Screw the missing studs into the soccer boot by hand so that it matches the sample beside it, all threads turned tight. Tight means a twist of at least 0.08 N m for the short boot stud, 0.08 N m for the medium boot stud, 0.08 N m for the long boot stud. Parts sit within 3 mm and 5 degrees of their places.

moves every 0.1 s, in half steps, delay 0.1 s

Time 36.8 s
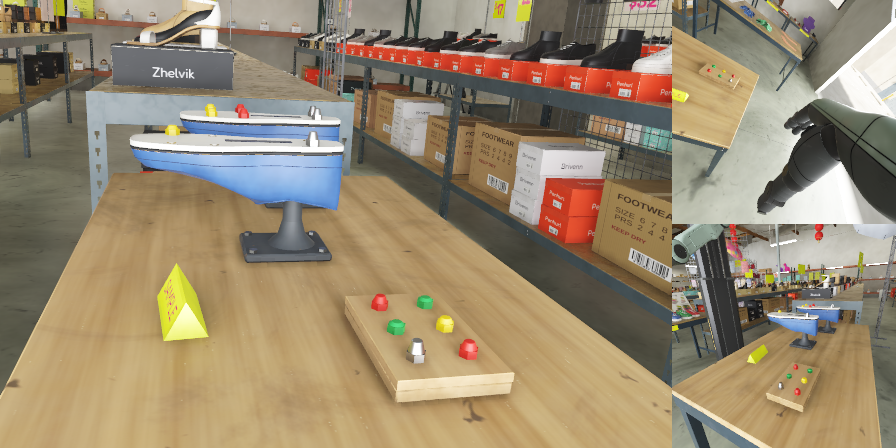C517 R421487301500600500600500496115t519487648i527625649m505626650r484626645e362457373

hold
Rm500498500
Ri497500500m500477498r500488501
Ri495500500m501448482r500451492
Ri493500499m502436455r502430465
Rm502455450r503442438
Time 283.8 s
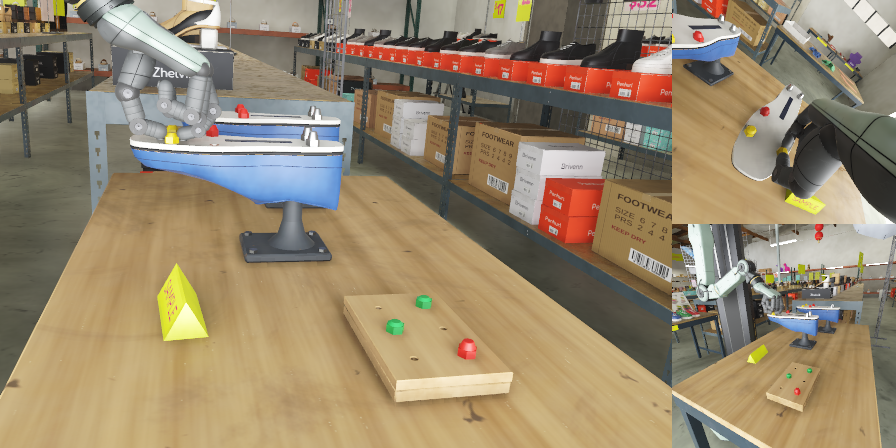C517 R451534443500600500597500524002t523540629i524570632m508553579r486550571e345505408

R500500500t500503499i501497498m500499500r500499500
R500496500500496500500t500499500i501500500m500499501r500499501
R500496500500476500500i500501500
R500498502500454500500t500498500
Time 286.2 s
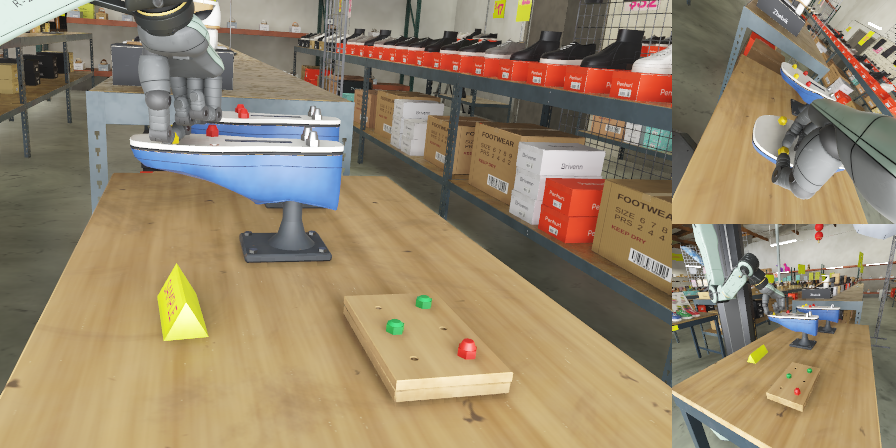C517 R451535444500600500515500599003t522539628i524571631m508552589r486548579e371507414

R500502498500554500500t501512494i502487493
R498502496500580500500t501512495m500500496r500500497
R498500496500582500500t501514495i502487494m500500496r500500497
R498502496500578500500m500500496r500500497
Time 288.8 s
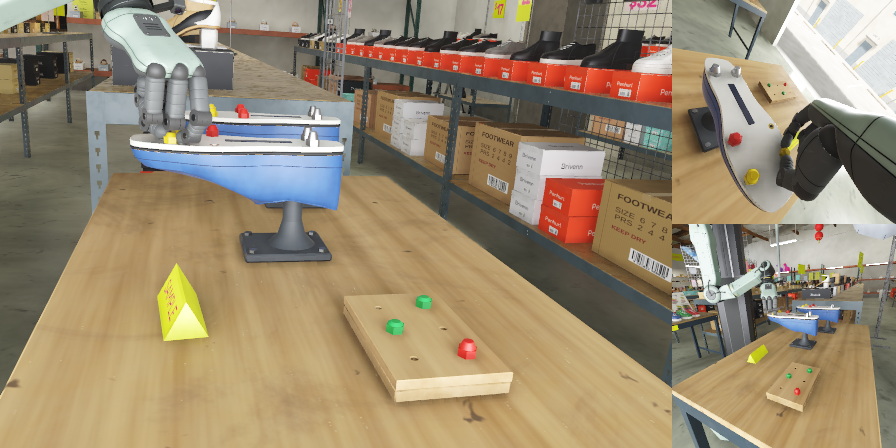C517 R451535443500600500571500430004t516540628i526570631m508554576r486552567e362507411

R494484494t499500500i501500500
R496466490t499499500i501500499
R508454490i500501500
R536464475500498500500t502496500i499505500m500499504r500498504
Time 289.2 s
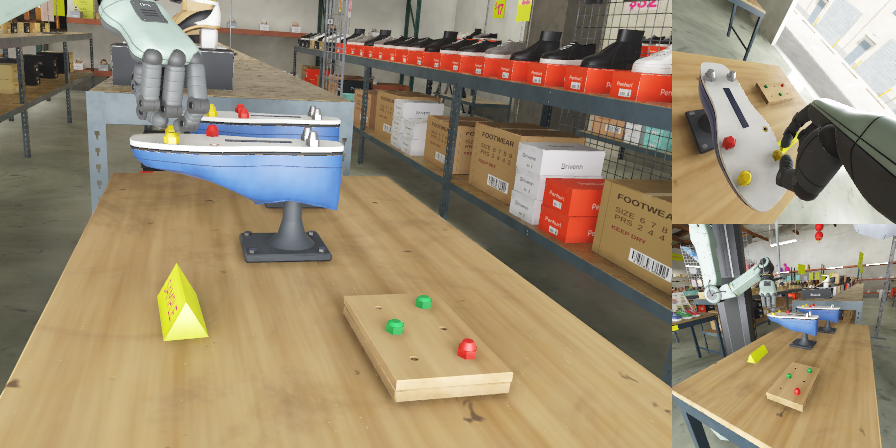C517 R450530442500600500571500429004t517539628i527571631m508554576r486552567e363507412

R569482453500492500500t504493501i498508499m500498508r500497507
R583492439500488500500t504492501i497509499m500498509r500497509
R585496435498486498500t503495501m500500507r500498507
R585500435498486498500t502499500m500500505r500499505
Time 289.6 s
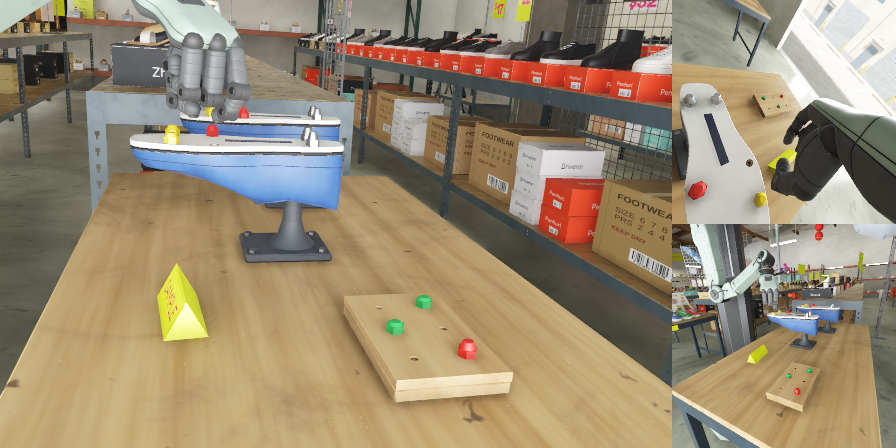C517 R465526431499600501575501434015t520532629i524580630m508552585r486549575e369507416

R585500437500488498500m500500504r500500503
R587500437500488498500
R587500437498486498500r500500501
R587500435498486498500
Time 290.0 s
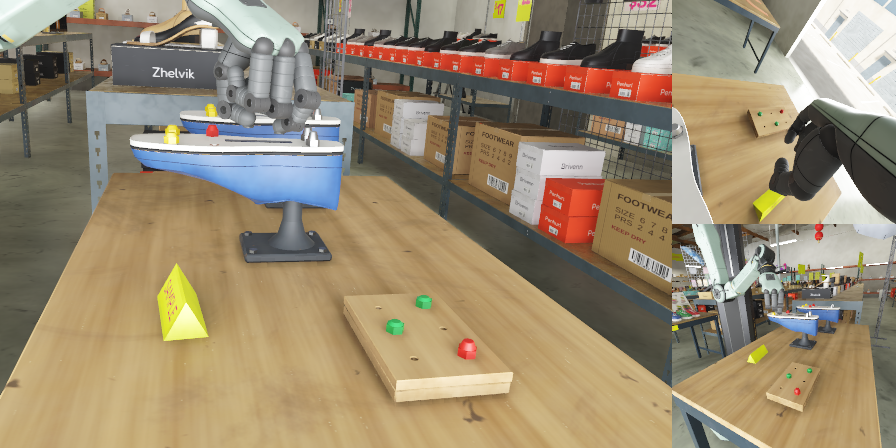C517 R484526417499600501581501442016t522532629i523581630m508552589r486548579e380506417

R585500435500488496500
R585500437500488496500
R587500437498488498500
R587502437498488498500
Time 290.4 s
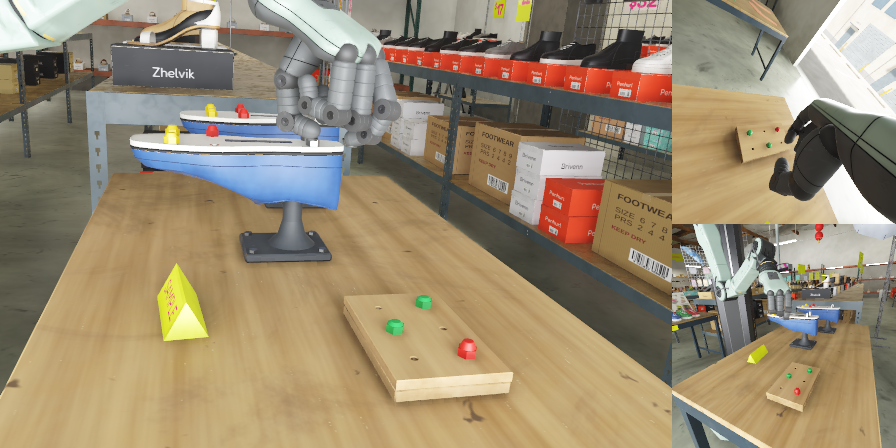C517 R503526403499600500587501450016t522532629i523581630m508552589r486548579e394503414

R585506437500486498500
R583518437500486498500
R581532439500488496500
R573550449500488496500
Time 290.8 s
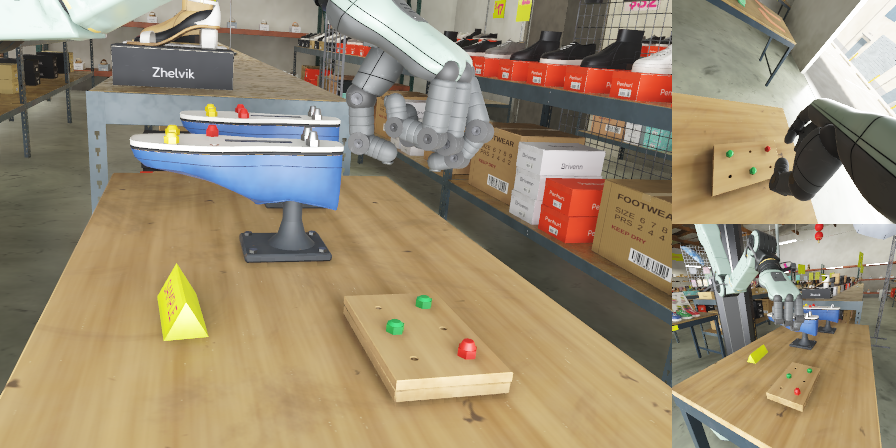C517 R522529389499600500591501459016t522532629i523581630m508552589r486548579e410497409

R563568457500486498500
R547586467498486498500
R532596477498488496500
R518588488500488496500
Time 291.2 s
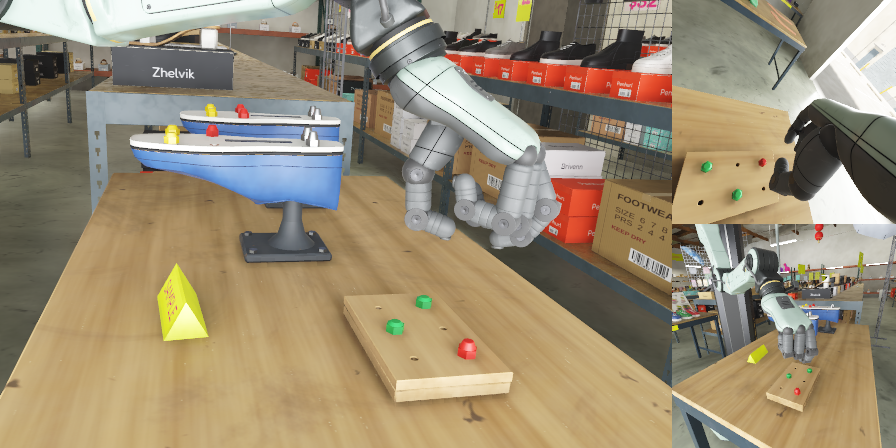C517 R534545380498600500595502469016t522532629i523581630m508552590r486548579e420491403

R506570494500488496500
R500552498500492498500
R500536502
R500520502
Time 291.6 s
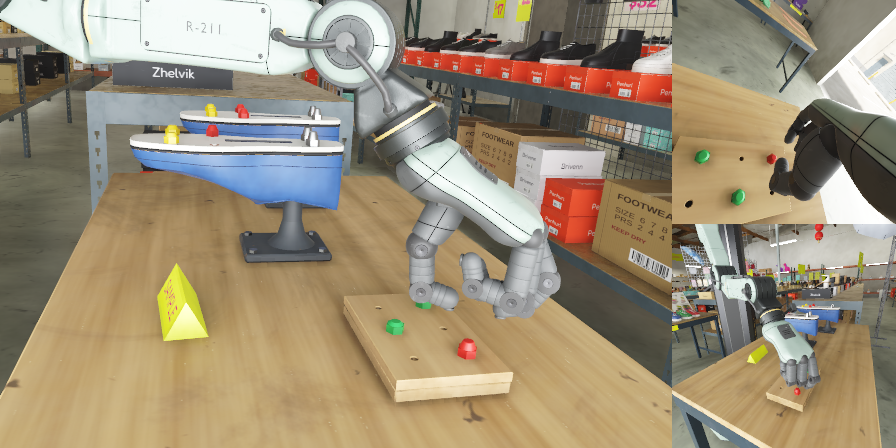C517 R536559378499600500597501476016t522532629i523581630m508552590r486548579e423488400

R500510502
hold
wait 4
R498500500
hold
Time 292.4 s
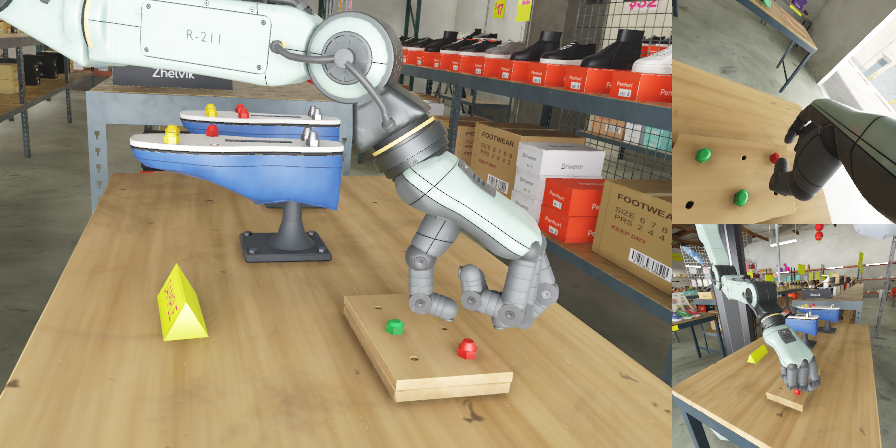C517 R536561379500600500597500476016t522532629i523581630m508552590r486548579e424488400

R498500500
hold
hold
R500510500
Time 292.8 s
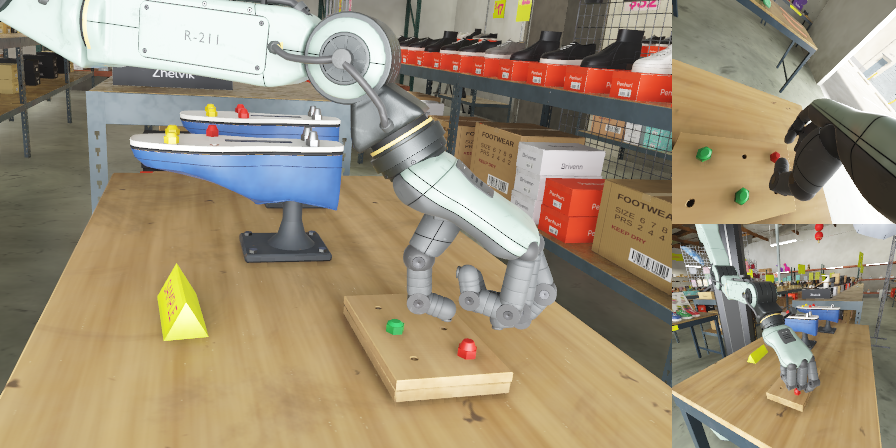C517 R536561379500600500597500476016t522532629i523581630m508552590r486548579e423488401

R500522500
R500528500
R500528500
R500522500
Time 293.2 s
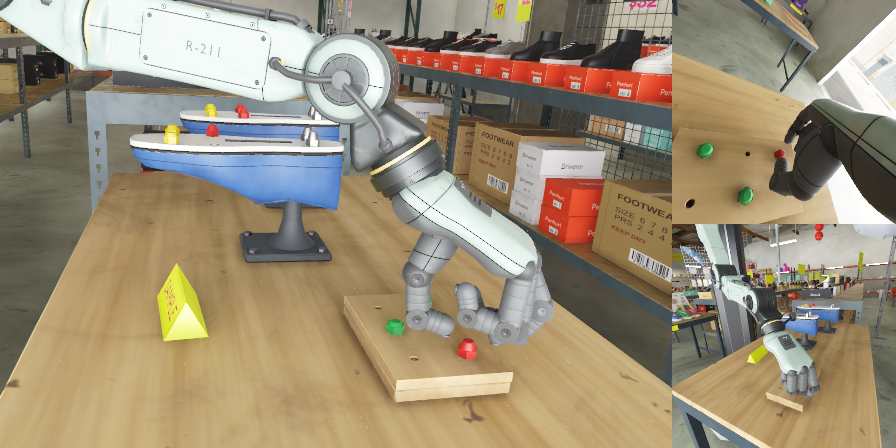C517 R536566379500600500597500476016t522532629i523581630m508552590r486548579e424487400

R500514498500500498500
hold
R500502500
hold
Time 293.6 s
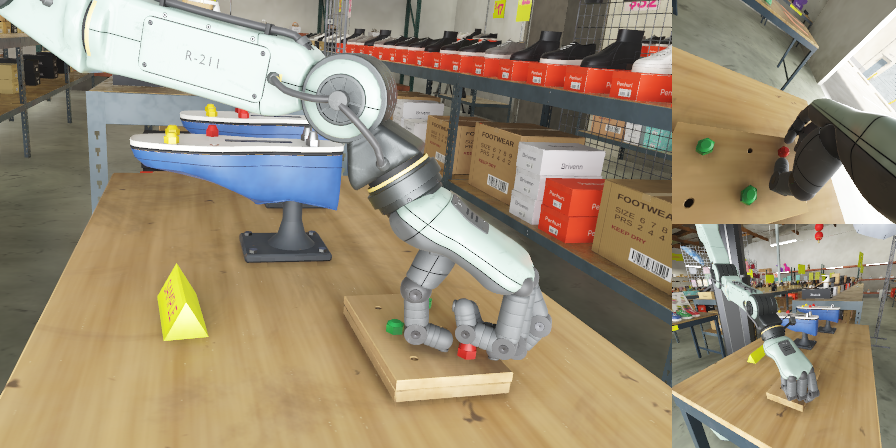C517 R536569378500600500597500476016t522532629i523581630m508552590r486548579e425487400

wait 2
Rt500503500i500497500
Rt500505500i500495500
hold
Ri500495500
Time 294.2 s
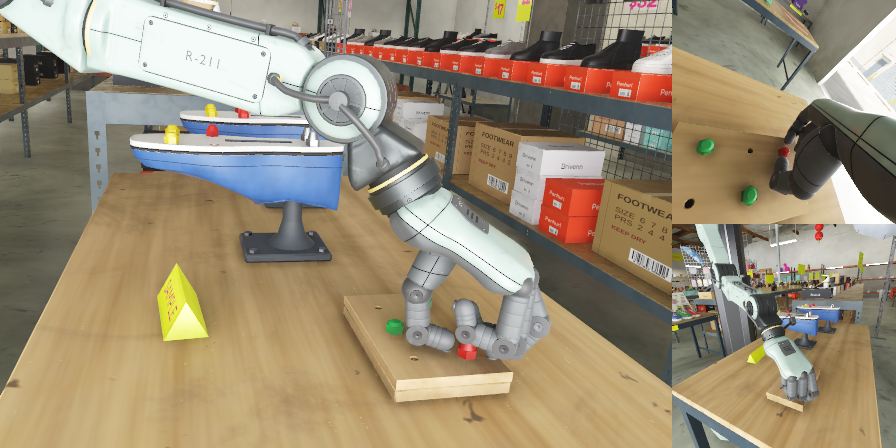C517 R536569379500600500597500476012t522534629i523579630m508552590r486548579e425487400

Ri500495500
Rt500501500i500495500
Rt500502500i500495500
Rt500503500i500495500
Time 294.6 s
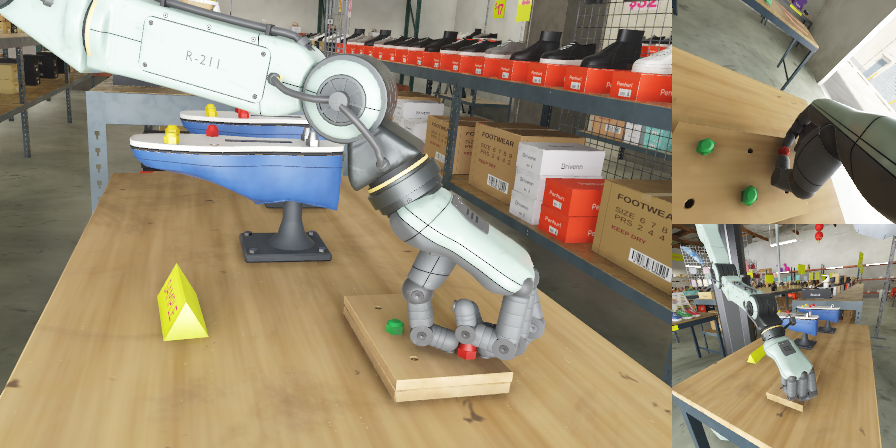C517 R536569379500600500597500476006t522537629i524573631m508552590r486548579e425487400

Rt500503500i500495500
Rt500500499i500499499
R500500500t501502498i501497498m500500497r500501498
Rt501505497i501495496m500499496r500500496
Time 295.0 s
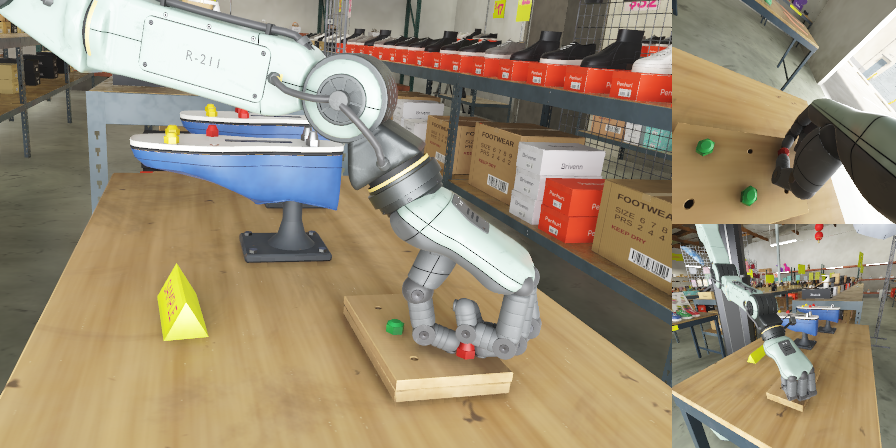C517 R536569379500600500597500476003t522538629i524569631m508552590r486548579e425487400

Rt501505498
Rt501506498i501494497m500500496r500500497
Ri501494498m500500496r500500497
Rm500500496r500500497
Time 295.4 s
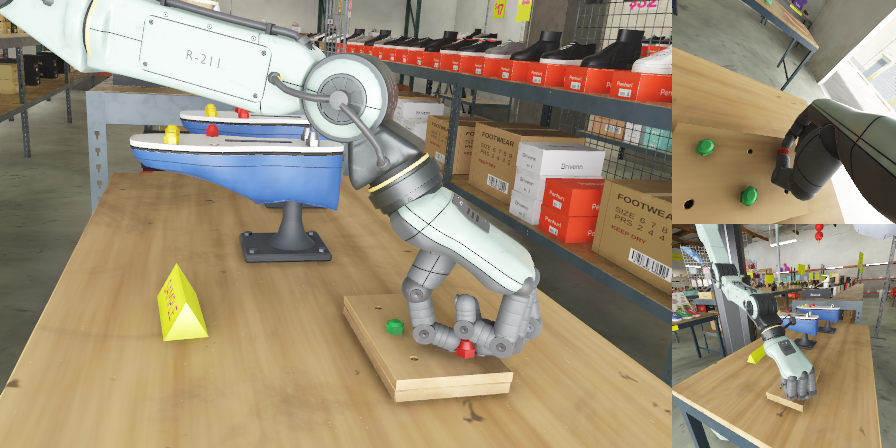C517 R536569379500600500597500476003t522539628i524569630m508551585r486548575e425487400

Rm500500496r500501497
Rm500500496r500501497
hold
Rm500501497r500501497
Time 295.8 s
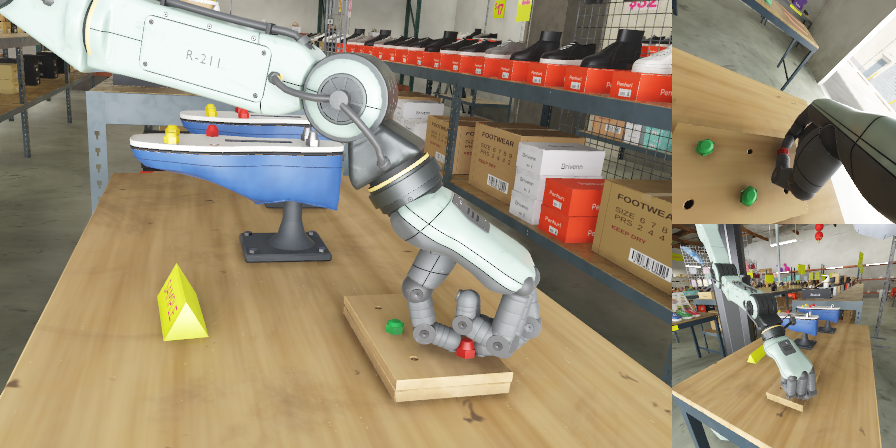C517 R536569379500600500597500476002t522539628i524569631m508552579r486549571e425487400

hold
hold
R500494500t500506498m500502499r500502498
R500486500
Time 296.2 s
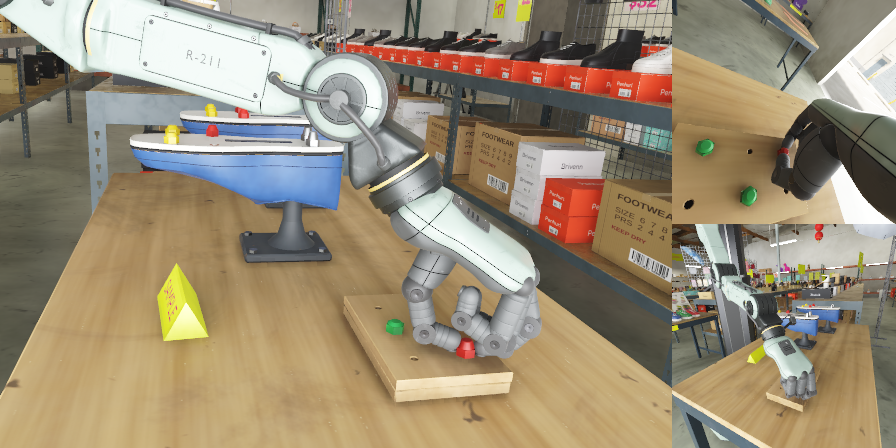C517 R536569379500600500597500476003t522539628i524569631m508553577r486550569e425487400

R500476500
R500466500500498500500
R500450500500486500500
R498436500500474500500
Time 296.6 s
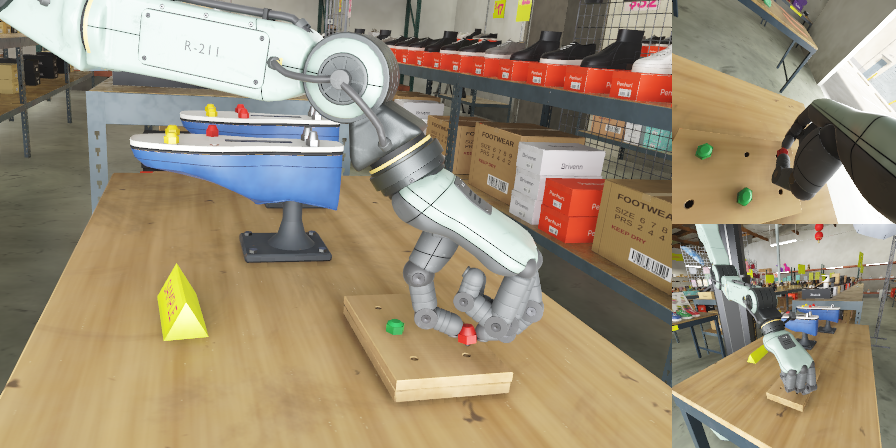C517 R536564379500600500597500476004t522539629i524569631m508554576r486552567e424488400

R496418502500470500500
R490406508500470500500
R480402518502468502500
R467408529502468502500
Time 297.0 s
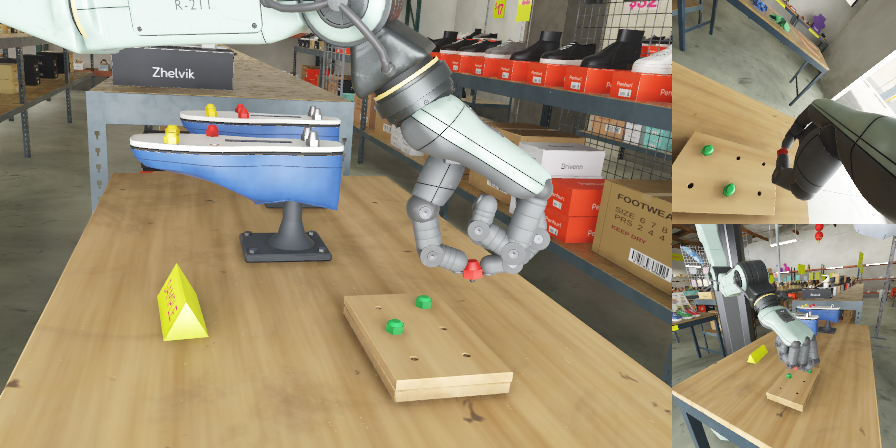C517 R535546379501600499600499497004t522539629i524569631m508554576r486552567e421489399

R455422541500468502500
R443438551500468502500
R435454561502468502500
R429470567502468502500
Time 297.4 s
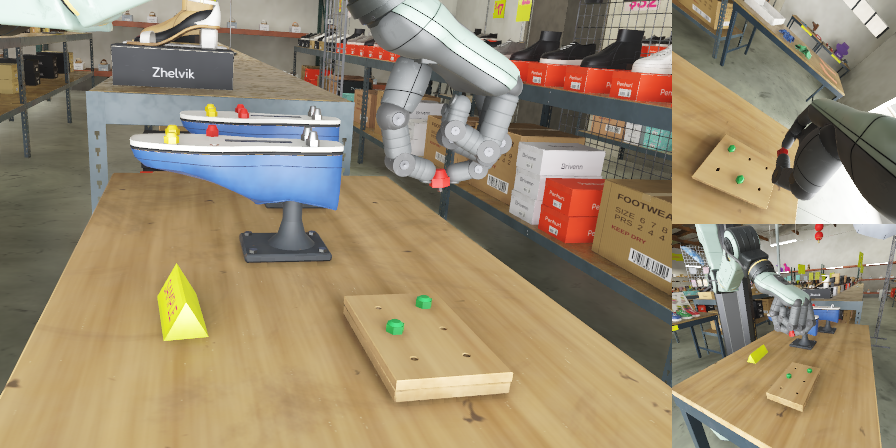C517 R525529388501600499598499521004t522539629i524569631m508554576r486552567e416493400

R427486569502468502500
R425496571502468502500
R423500571502468502500
R423500571502468502500
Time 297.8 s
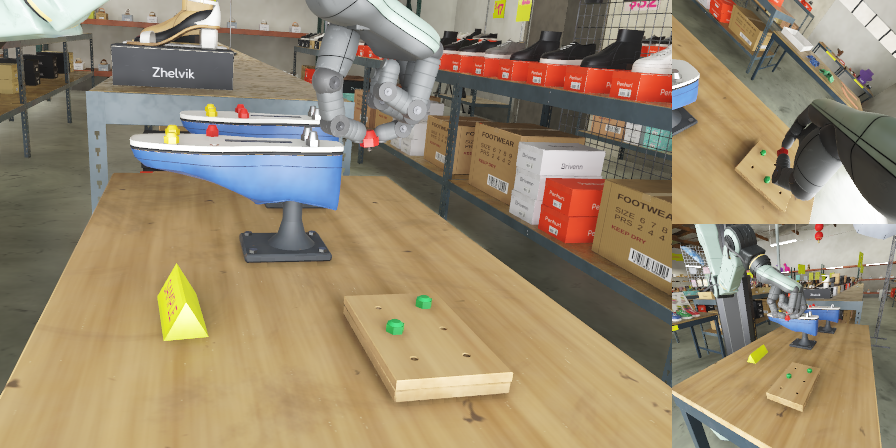C517 R509524403501600499590499544004t522539629i524569631m508554576r486552567e406498404

R425500571502468502500
R425502571500470502500
R425502571500470502500
R425502571502468502500
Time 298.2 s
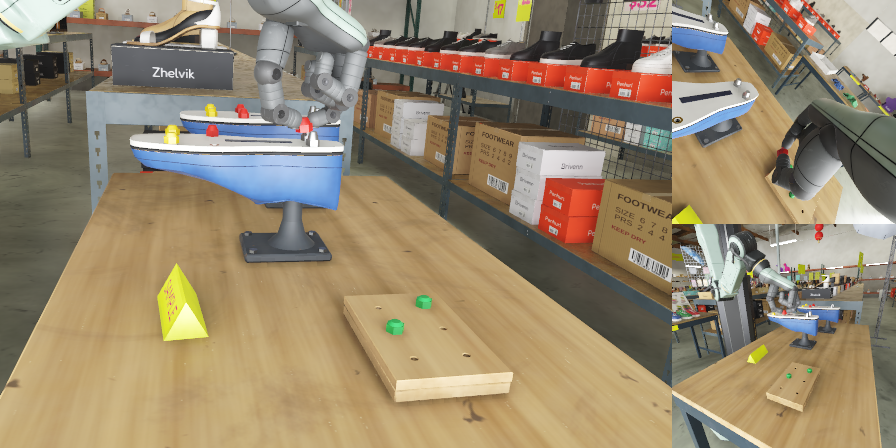C517 R492524419501600499577499564004t522539629i524569631m508554576r486552567e394503409

R425502571502468502500
R425500569502468502500
R433500563502468502500
R443502555502470502500
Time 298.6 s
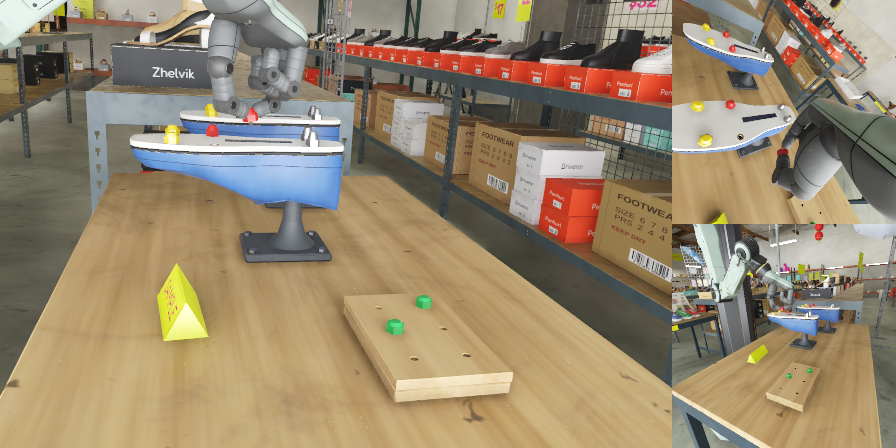C517 R476524434501600500560500580004t522539629i524569631m508554576r486552567e384505413

R459508539500482502500
R474514526
R486516514
R494516504502500502500
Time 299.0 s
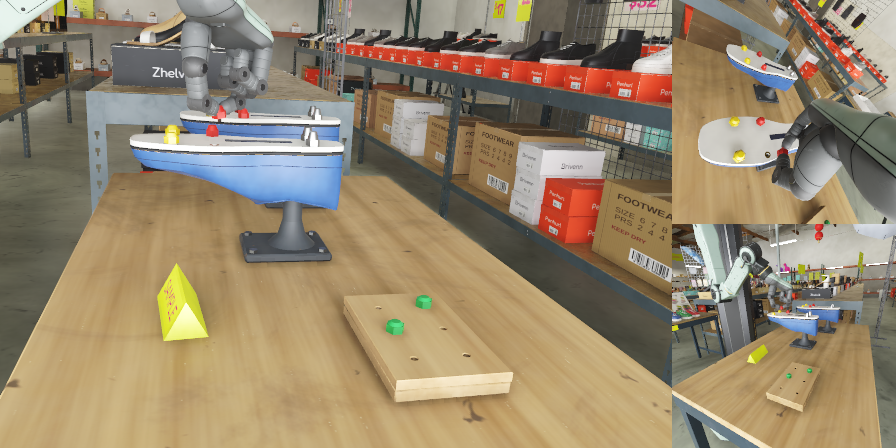C517 R466526443501600499548500588004t522539629i524569631m508554576r486552567e378506414

R500510500
hold
hold
R500502500
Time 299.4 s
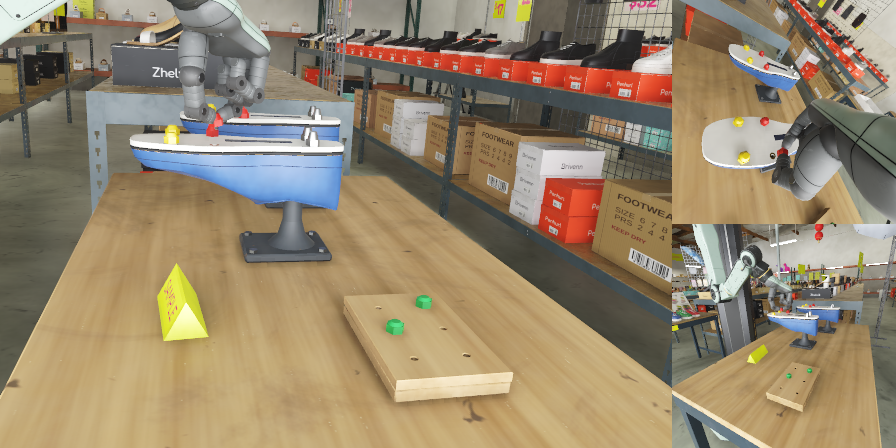C517 R465528444500600500548500588004t522539629i524569631m508554576r486552567e377506414

hold
hold
hold
R500498502494500506500
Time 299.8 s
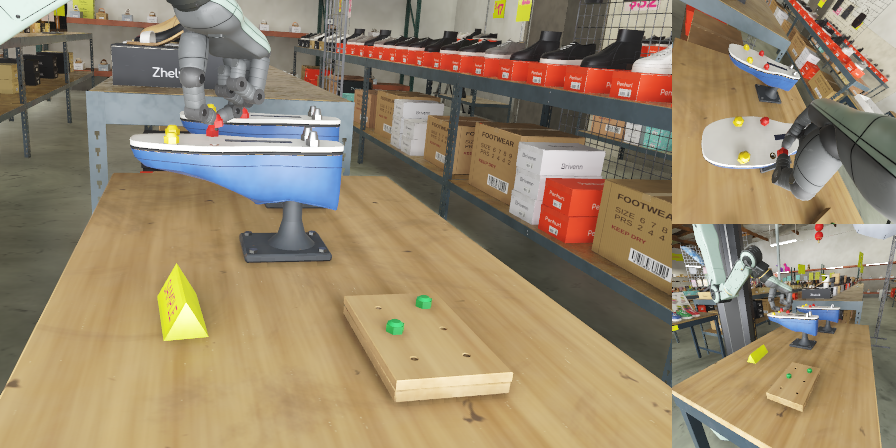C517 R465529444500600500548500588004t522539629i524569631m508554576r486552567e377506414

R502498502490500512500
R502498502488500514500
R502498504488500514500
R502498502492500508500
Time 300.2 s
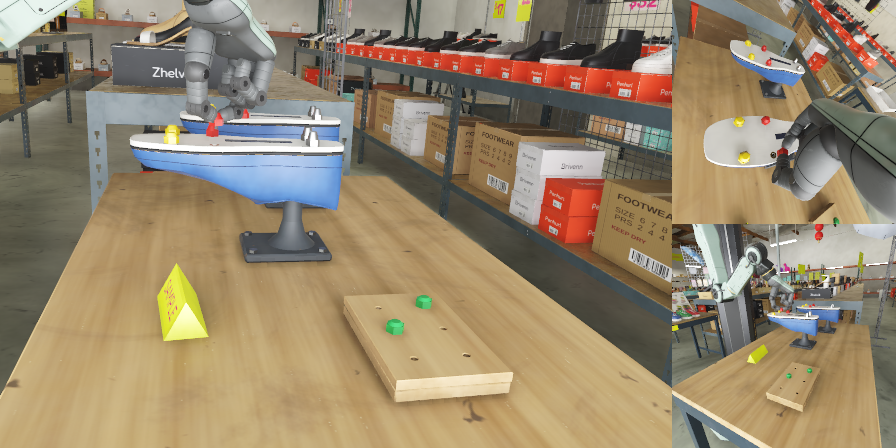C517 R465528444492599493547511587004t522539629i524569631m508554576r486552567e382506415

R500500500
hold
hold
hold
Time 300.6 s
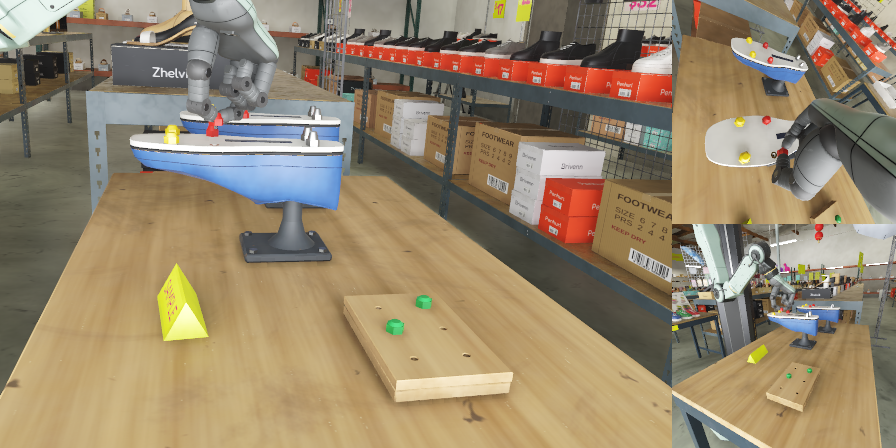C517 R465528444490599490547514587004t522539629i524569631m508554576r486552567e385505415

R498508502
R494516504
R494518504
R498516502
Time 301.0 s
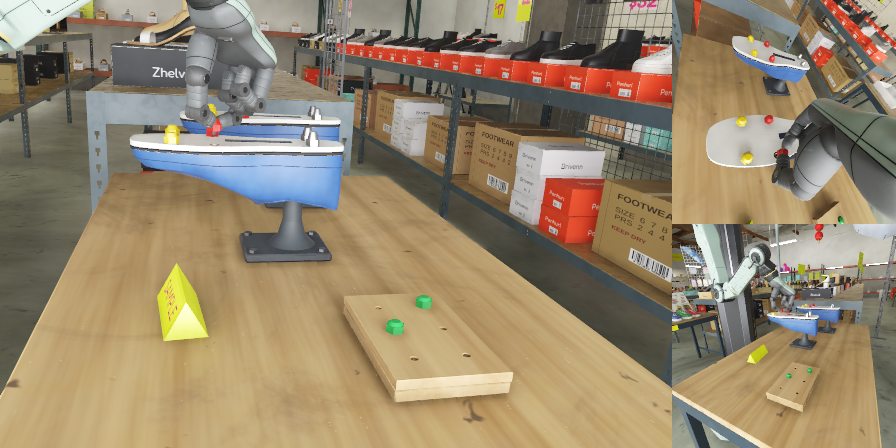C517 R465531445489599490547514587004t522539629i524569631m508554576r486552567e383506415

R500510500
R500506500
hold
hold
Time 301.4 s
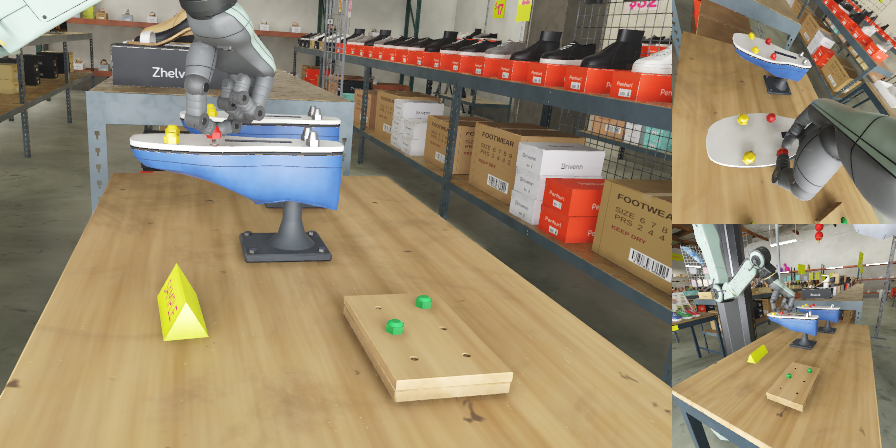C517 R465533445490599490547514587004t522539629i524569631m508554576r486552567e382506415

hold
R498502500
R498506500t501505498i501493496
R500506500
R500504500
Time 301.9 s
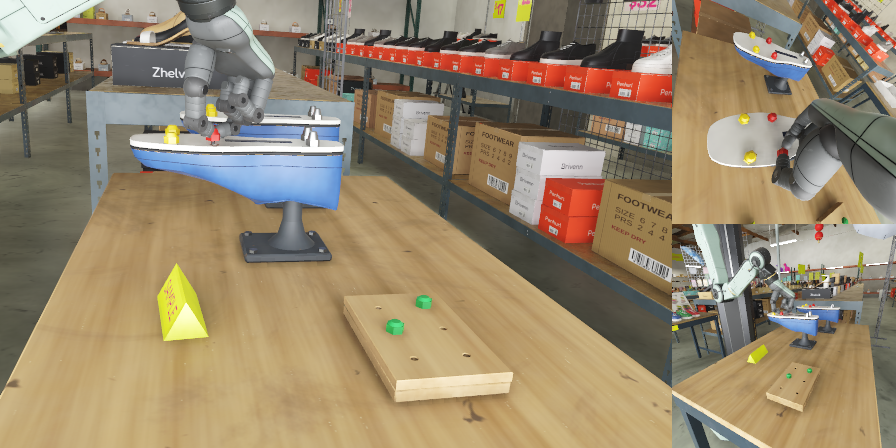C517 R464533445490599490547514587004t522539629i524569631m508554576r486552567e381506415

R500504500
hold
hold
hold
hold
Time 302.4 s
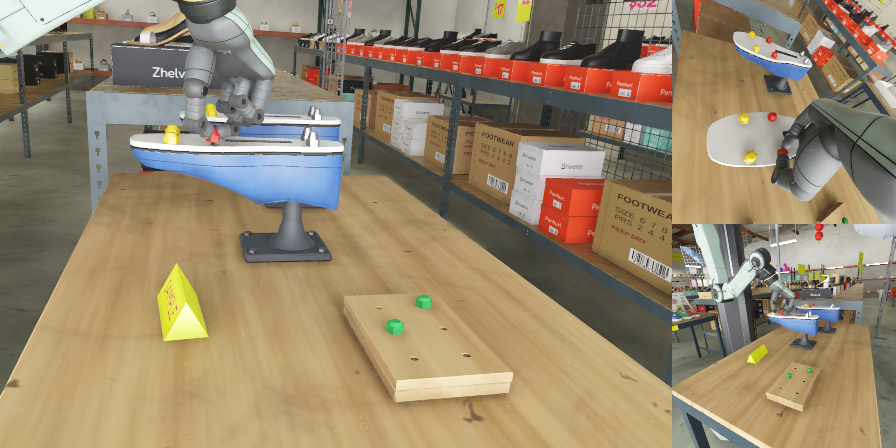C517 R464534445490599490547513587004t522538629i524568630m508554576r486552567e381506415

R498504496510514488500t501509497i501492495r500499501
R498504494518530478500t502511496i502490494
R494502492512548484500i502490495
R496502494504564494500
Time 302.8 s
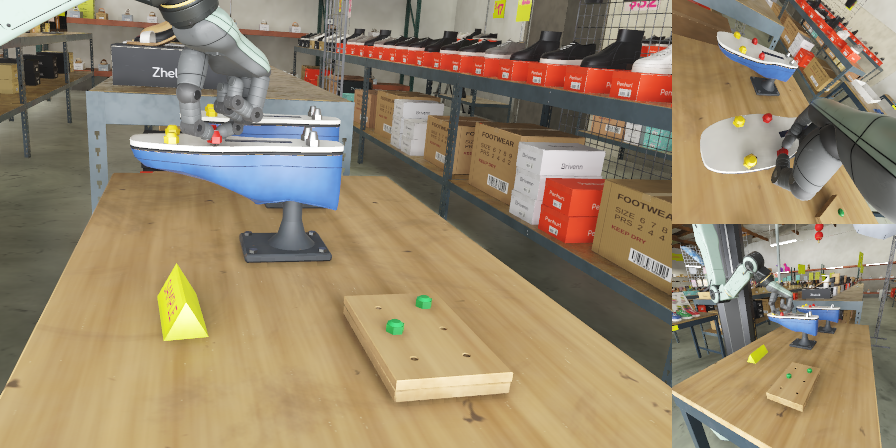C517 R465534445498600499561502579004t523539628i524569631m508554576r486551568e373507414

R496502496500568498500r500501500
R496502496500566498500
R496502496500554498500
R496502498500528500500
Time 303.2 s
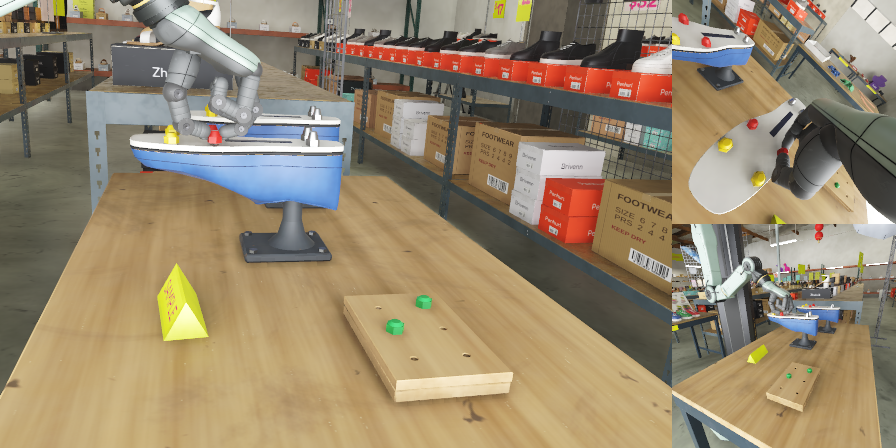C517 R464534444500600500591500541003t523540628i524570631m508554576r486552568e361507413

R498502498500508500500
hold
hold
Rt500505498i501493496
R498500498500498500500t500501500i500499500
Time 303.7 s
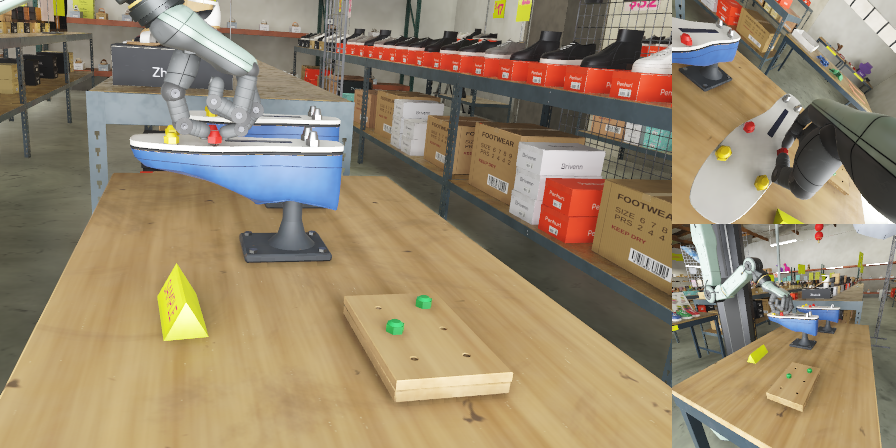C517 R464534444500600500594500534003t523540629i524570631m508554576r486552568e359507413

Rt500499500i500501500
R498500498500498500500
R498500498500496500500t500498500i500501500
R498500500500492502500t500498500i500501500
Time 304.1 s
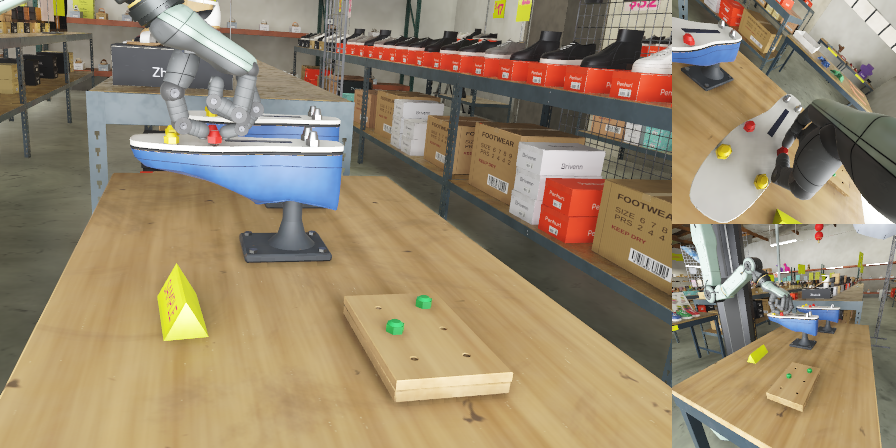C517 R464533444500600500594500535005t523539629i524571631m508554576r486552568e359507413

R500500500498472506500t500495500i499504500
R502500502496448508500t500497500i499505500
R504498502494434508500
R504496502492430510500m500499504r500498504
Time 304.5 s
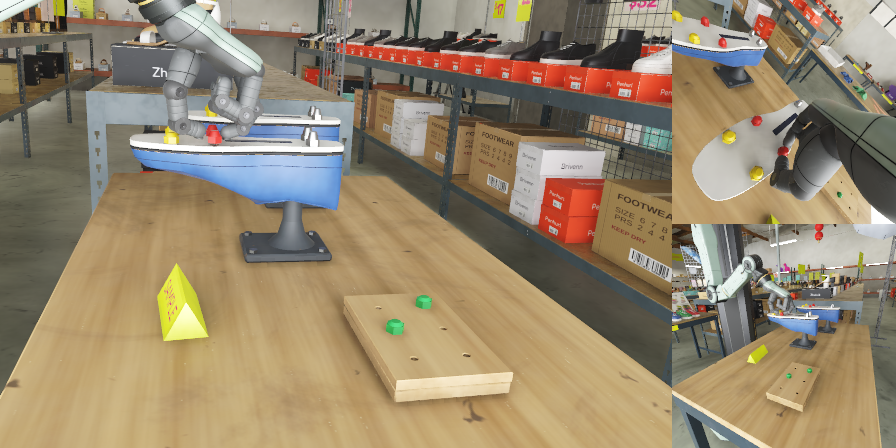C517 R464534444496600497580505560011t523535629i523576631m508554576r486552568e364507414

R502496504490426510500t500501500i500501499m500499507r500499506
R502498504490426508500i500500499m500500507r500499506
R500498502496450504500m500500507r500499506
R500498502500482502500m500499506r500498505
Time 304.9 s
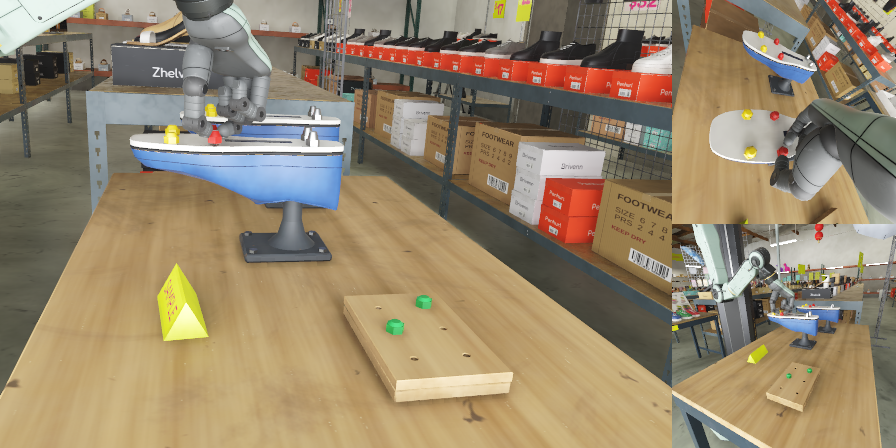C517 R465533444495599487537514592010t523536629i523577630m508554583r486551574e381506415

R500498500m500499505r500498504
Rr500499503
R500500500i500499500
R500504500t500504500i501495500
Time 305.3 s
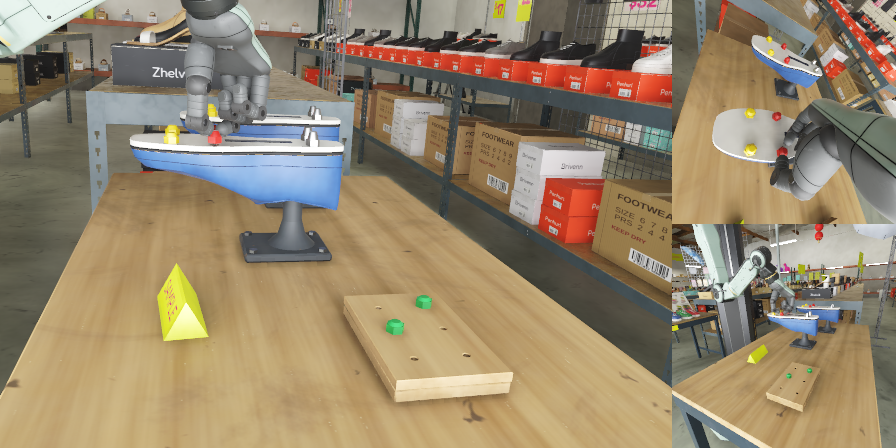C517 R464533444495599487534514593010t523536629i523577630m508553589r486548579e383506415

R500504500498502500500
R500502500498504500500i500495500
R500500500500508500500i500495500
R500502498500534500500t500501500i500501500
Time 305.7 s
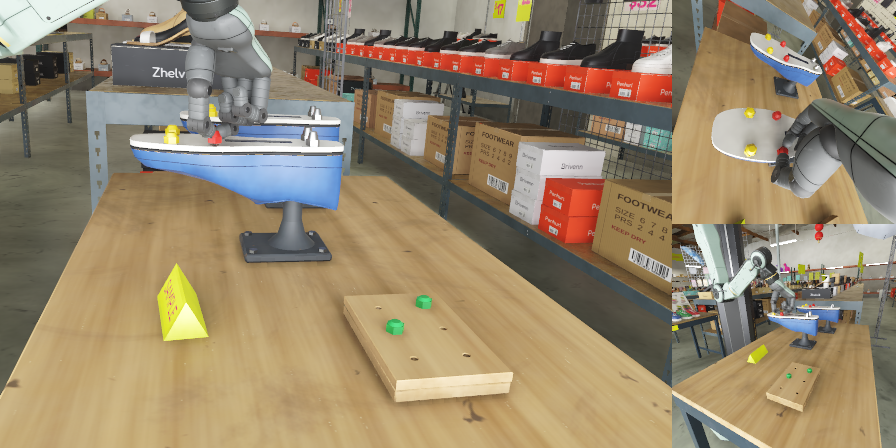C517 R464533444494599487536514592003t523540629i524572631m508553589r486548580e383506415

R498502496500566500500t499502500i500501500
R496500496500578500500t499500500
R498500496500578498500t500502498i501495498r500500499
R498500496498574498500t501506497i502491496m500500496r500500496
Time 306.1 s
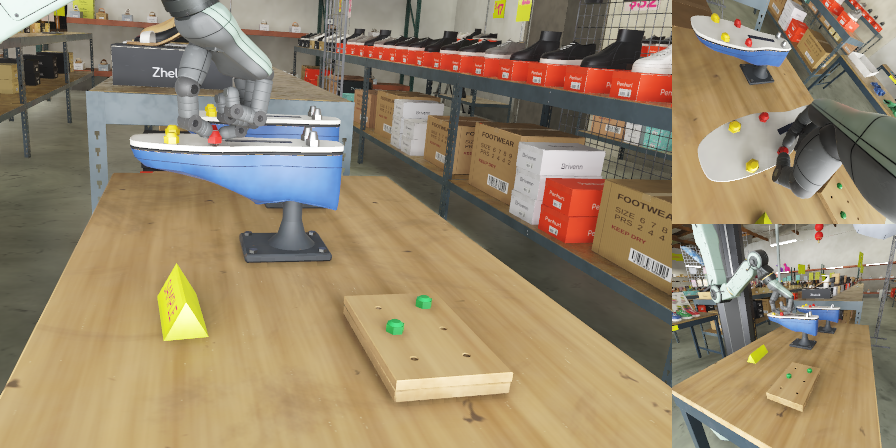C517 R464533444489599491575515565003t522541629i524573631m508553589r486548580e375507415

R498500496498570500500t501505498i501492497
R498502496500570500500t501505498m500500496r500500496
R496502496500568498500t502506497i501492497m500500496r500500497
R494502498498568498500t502507497m500500496r500500497
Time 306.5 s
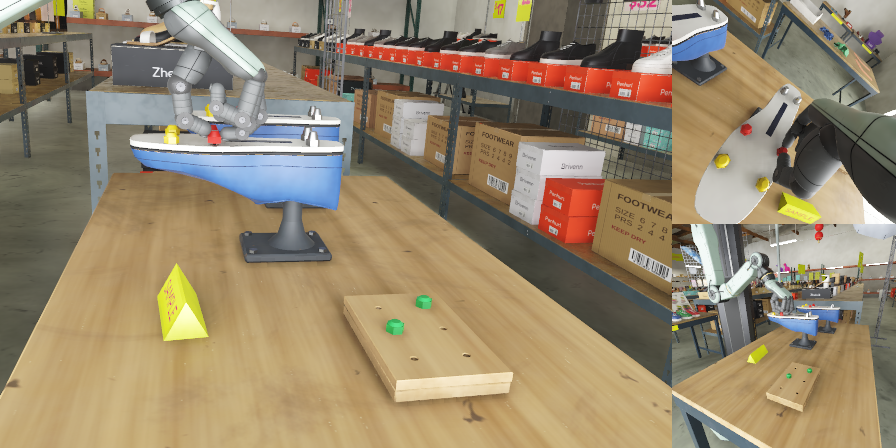C517 R464533444486599498598515516002t521541628i524571630m508553585r486548575e368507415

R494502500498570500500t502507496m500500496r500501497
R494502500500570502500t501508496i501492496m500500496r500501497
R494502500500572502500
R494502500498576500500t502509496i502491496m500501497r500501497
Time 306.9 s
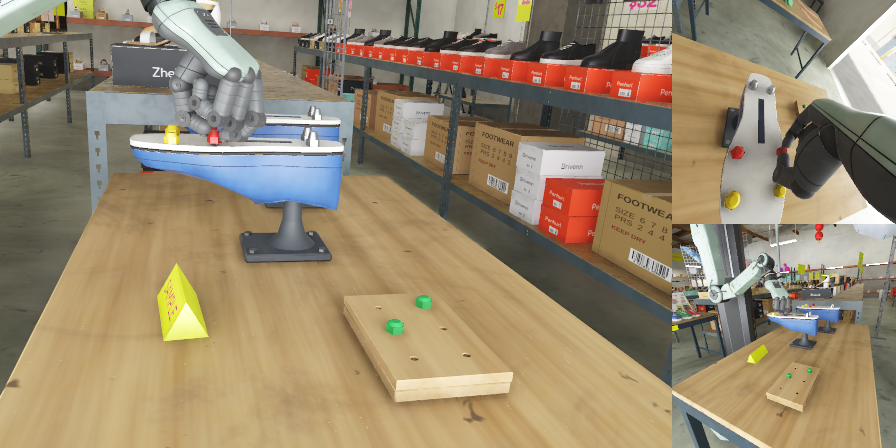C517 R463533444487599506592514464002t522541628i524571630m508553579r486549571e369507415

R494502500498574500500
R496502500498548502500
R498502500500516502500m500500499r500501498
hold
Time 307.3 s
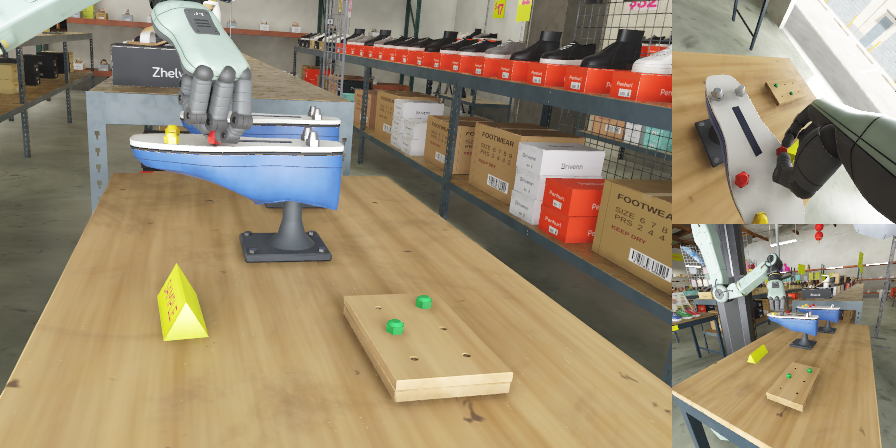C517 R463533444491599510568513428002t522541628i525571631m508554577r486550569e375507419

hold
R500498500t501505498i500495498
R502496502500492502500t500501500i500499500r500500501
R502496502500464500500t500499500i500501500
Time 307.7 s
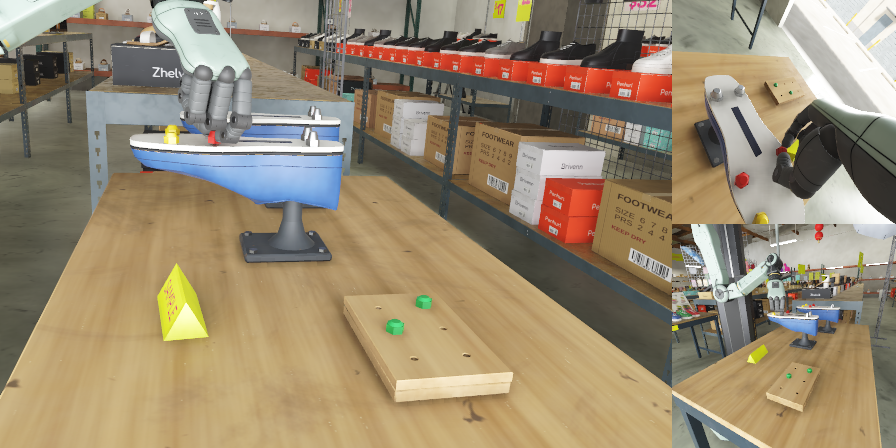C517 R463533444490599510568514428002t522541629i525571631m508554576r486551567e375507419

R502496500500438500500
R502500500500428500500t500498500i500502500
R504500500502428500500t500498500
R502500500502432500500t500497500i500503500
